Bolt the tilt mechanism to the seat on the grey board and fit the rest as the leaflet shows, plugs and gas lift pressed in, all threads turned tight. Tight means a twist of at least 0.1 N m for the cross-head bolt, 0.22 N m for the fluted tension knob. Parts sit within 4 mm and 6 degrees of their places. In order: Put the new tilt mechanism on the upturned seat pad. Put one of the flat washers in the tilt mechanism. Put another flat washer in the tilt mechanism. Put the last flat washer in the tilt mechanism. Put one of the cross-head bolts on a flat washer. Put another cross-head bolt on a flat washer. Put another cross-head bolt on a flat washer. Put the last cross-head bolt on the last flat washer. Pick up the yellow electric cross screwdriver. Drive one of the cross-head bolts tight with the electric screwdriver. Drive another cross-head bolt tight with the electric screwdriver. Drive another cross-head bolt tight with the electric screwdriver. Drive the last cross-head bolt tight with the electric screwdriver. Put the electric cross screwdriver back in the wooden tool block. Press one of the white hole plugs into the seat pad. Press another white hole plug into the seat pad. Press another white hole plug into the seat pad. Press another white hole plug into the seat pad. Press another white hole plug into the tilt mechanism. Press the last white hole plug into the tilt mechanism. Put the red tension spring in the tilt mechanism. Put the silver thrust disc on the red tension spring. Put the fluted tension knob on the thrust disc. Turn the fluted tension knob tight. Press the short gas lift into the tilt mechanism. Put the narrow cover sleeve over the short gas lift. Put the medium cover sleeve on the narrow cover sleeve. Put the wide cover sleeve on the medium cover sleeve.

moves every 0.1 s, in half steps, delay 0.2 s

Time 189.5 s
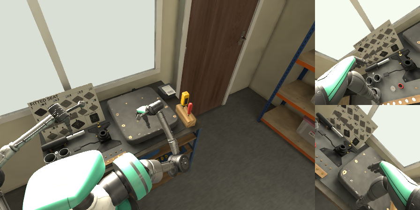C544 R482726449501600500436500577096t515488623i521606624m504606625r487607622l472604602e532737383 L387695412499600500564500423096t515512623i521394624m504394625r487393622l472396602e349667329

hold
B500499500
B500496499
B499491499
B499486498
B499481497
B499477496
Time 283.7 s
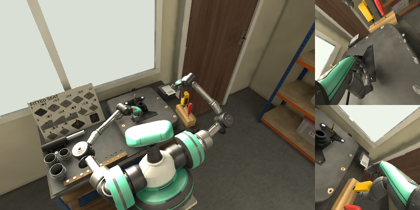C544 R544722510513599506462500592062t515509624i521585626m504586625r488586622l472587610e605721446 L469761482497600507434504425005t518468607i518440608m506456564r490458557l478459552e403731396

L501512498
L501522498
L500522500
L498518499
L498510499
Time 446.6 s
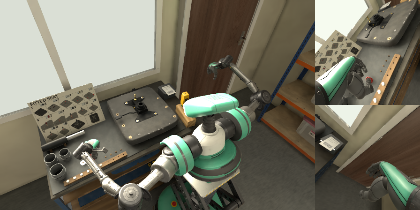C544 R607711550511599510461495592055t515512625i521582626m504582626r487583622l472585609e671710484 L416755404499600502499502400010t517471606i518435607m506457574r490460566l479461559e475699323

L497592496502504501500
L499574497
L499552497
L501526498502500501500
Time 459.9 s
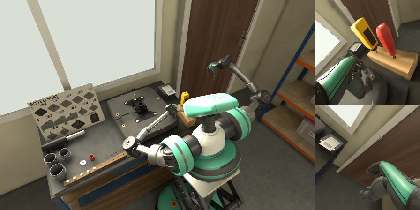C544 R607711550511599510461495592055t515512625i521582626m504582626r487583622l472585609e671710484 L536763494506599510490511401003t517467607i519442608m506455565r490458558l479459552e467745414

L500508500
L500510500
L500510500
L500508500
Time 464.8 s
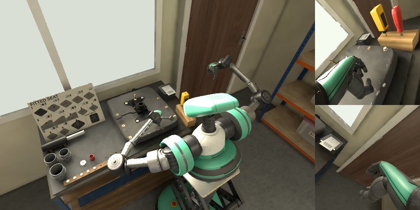C544 R607712550511599510461495592055t515512625i521582626m504582626r487583622l472585609e672709484 L503758470505599509490510401010t517471606i517435608m506457574r490459564l478460557e451730369

L415500435497500501500l501501501
L412502436497500501500
L410504435e550408418
L412506436496498503500e551422432
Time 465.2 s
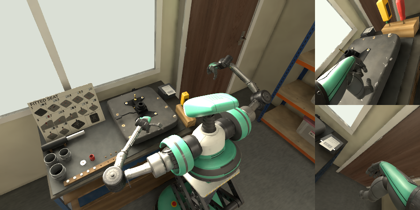C544 R607712550511599510461495592055t515512625i521582626m504582626r487583622l472585609e672709484 L485758456504600508490509401010t517471606i517435608m506457574r490460566l479461559e457709345

L412504436e550440446
L415508435
L415508435499500502500
L415512435
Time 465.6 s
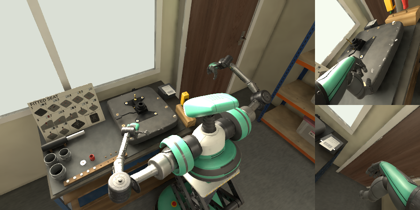C544 R607712550511599510461495592055t515512625i521582626m504582626r487583622l472585609e671710484 L464760441503600507491507401010t517471606i517435608m506457574r490460566l479461559e468695332

L415514435
L415516435496500503500
L417518436
L417520436
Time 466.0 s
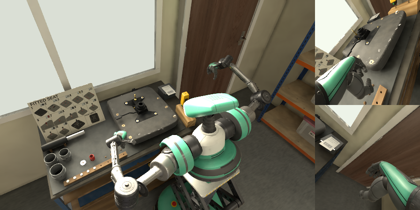C544 R607711550511599510461495592055t515512625i521582626m504582626r487583622l472585609e671710484 L447762428502600507491507401010t517471606i517435608m506457574r490460566l479461559e473694326

L417520436
L417524436496500503500
L418528437
L419532440
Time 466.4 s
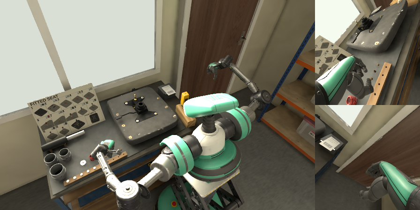C544 R607712550511599510461495592055t515512625i521582626m504582626r487583622l472585609e671710484 L429767415501600506491506401010t517471606i517435608m506457574r490460566l479461559e473697325

L424536442499500502500
L439532453
L457526467
L477514483
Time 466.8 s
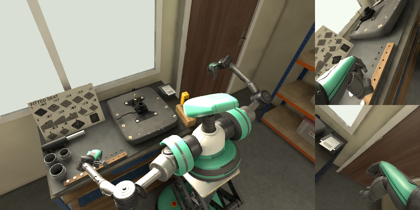C544 R607712550511599510461495592055t515512625i521582626m504582626r487583622l472585609e671710484 L411774401500600505491505401010t517471606i517435608m506457574r490460566l479461559e469702328

L494504494499500502500
L500500500
hold
L500500500
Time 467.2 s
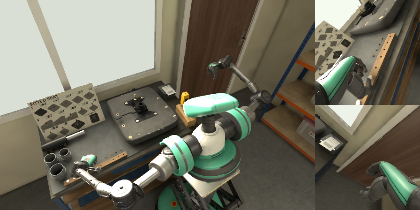C544 R607712550511599510461495592055t515512625i521582626m504582626r487583622l472585609e671710484 L408777399500600504491504401010t517471606i517435608m506457574r490460566l479461559e468703329

L500510500
L500520500
L500520500
L498514499
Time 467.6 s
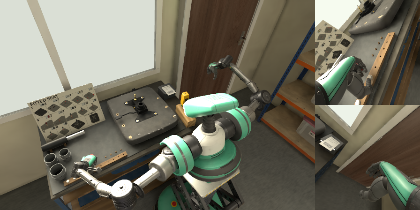C544 R607712550511599510461495592055t515512625i521582626m504582626r487583622l472585609e671710484 L408779399499600504491504401010t517471606i517435608m506457574r490460566l479461559e468703329

L498508499
Lt500498501i500503500
Lt500495500i500505500
L503498499i501505500
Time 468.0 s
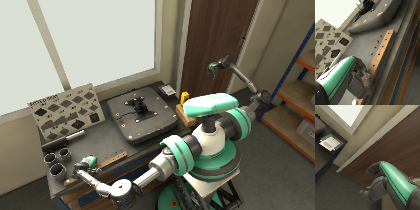C544 R607712550511599510461495592055t515512625i521582626m504582626r487583622l472585609e671710484 L407781399499600504491504401009t517470607i518436608m506457574r490460566l479461559e467704330

Li501506500
Li501505500
L500500500t500503500i500501499
Lt501499498i501503497m500500499r500500499l500500499
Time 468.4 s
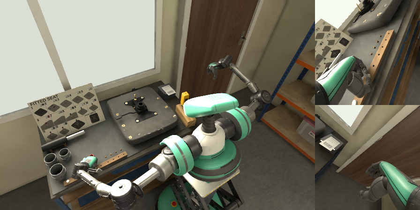C544 R607712550511599510461495592055t515512625i521582626m504582626r487583622l472585609e671709484 L408781399499600504491504401004t517467607i518441609m506457574r490460566l479461559e467704330

Lt501496497i501504496m500500497r500500497l500500497
Lt501495497i501505497l501500497
Lt500494497i501507497m500500497r500500497
Lt500495498m500500497r500500497l501499497
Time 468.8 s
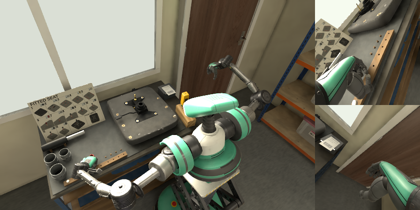C544 R607712550511599510461495592055t515512625i521582626m504582626r487583622l472585609e671710484 L408781399499600504491504401004t518467606i519441607m506457572r490460563l479461557e467704330

L500496500m500500497
L502484501m500500497r500500497
L506468506m500500497r500500497l500500498
L525452525
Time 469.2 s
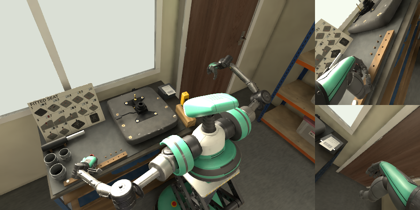C544 R607712550511599510461495592055t515512625i521582626m504582626r487583622l472585609e671710484 L408779399499600504491504400004t518467607i519441608m506457568r490460560l479460554e468703329

L545446547m500500497r500499498l500500498
L561450563
L568456572
L571462575m500499498r499499499l500499499
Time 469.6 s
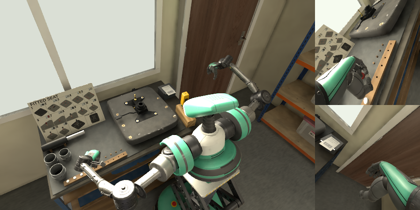C544 R607711550511599510461495592055t515512625i521582626m504582626r487583622l472585609e671710484 L416769407499600504491504400004t518467607i519441608m506457565r491459558l479460552e470700327

L571470575
L572476576
L574478577m500499500r500499499l500499499
L574480577
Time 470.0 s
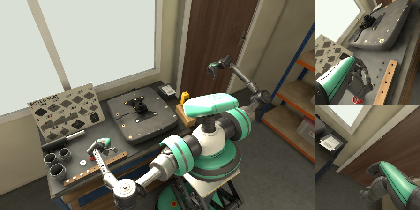C544 R607712550511599510461495592055t515512625i521582626m504582626r487583622l472585609e671710484 L432762424499600504491504400004t518467607i519441608m506456563r490459557l479459551e470697328

L575484580
L575486580
L576488578
L574492577
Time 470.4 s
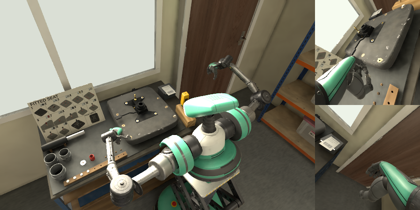C544 R607712550511599510461495592055t515512625i521582626m504582626r487583622l472585609e671710484 L448759441499600504491504400004t518467607i519441608m506455563r490458556l478458551e464700335

L574492577
L576494578
L575494580
L575496580e469572597
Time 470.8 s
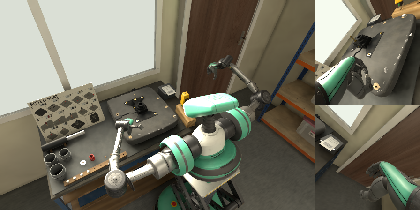C544 R607711550511599510461495592055t515512625i521582626m504582626r487583622l472585609e671710484 L464757457499600504491503400004t518467607i519441608m506455563r490458556l478458551e455712348

L575498580e479562605
L576500578
L576502578
L576502578
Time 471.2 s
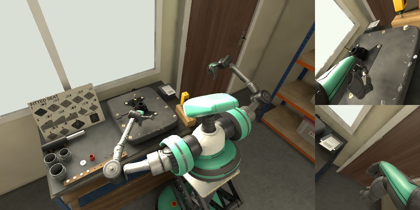C544 R607711550511599510461495592055t515512625i521582626m504582626r487583622l472585609e671709484 L480757475499600504491504400004t518467607i519441608m506455563r490458556l478458551e450726370

L576502578
L576504578
L576506578e530516603
L574508577e537508598
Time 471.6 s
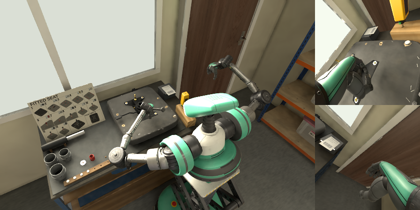C544 R607712550511599510461495592055t515512625i521582626m504582626r487583622l472585609e671709484 L497757492499600503491503400004t518467607i519441608m506455563r490458556l478458551e454735395

L574510577e545508593
L574512577e550506587
L571514573
L559512560
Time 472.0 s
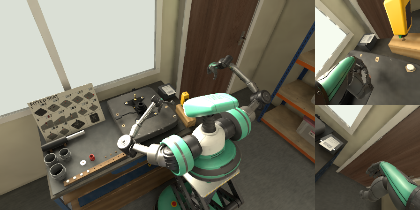C544 R607712550511599510461495592055t515512625i521582626m504582626r487583622l472585609e671710484 L513759509499600503491503400004t518467607i519441608m506455563r490458556l478458551e463736416

L542510544
L521508523t500494496r500499499
hold
hold
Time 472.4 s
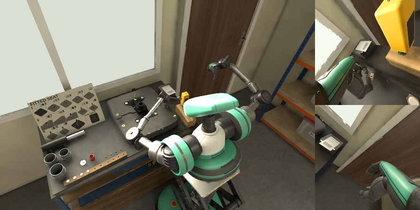C544 R607712550511599510461495592055t515512625i521582626m504582626r487583622l472585609e671710484 L523762519498600503491503400004t518467607i519441608m506455563r490458556l478458550e472737426

hold
Lt499494496
L500500500495500497500t499493496i501508496
L500502500489500494500
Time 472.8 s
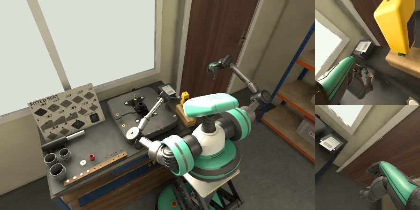C544 R607712550511599510461495592055t515512625i521582626m504582626r487583622l472585609e671710484 L522762519499600504491504400004t518467607i519441608m506455563r490457555l478458550e471737426

L500504500489500494500t500493496
L500506500489500496500
L500506500
L500508500
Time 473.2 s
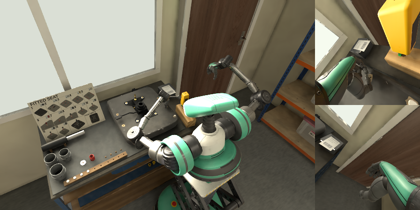C544 R607712550511599510461495592055t515512625i521582626m504582626r487583622l472585609e671710484 L523763519502600496491496400004t517467607i518441608m506455563r490457555l478458550e473736428

L500510500
L500510500
L500514500
L498512499
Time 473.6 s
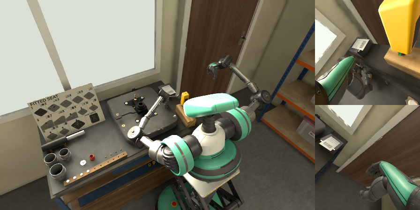C544 R607712550511599510461495592055t515512625i521582626m504582626r487583622l472585609e671710484 L523765519502600495491496401004t517467607i518441608m506455563r490457555l478458550e473737428

hold
L500500500
L500500500
hold
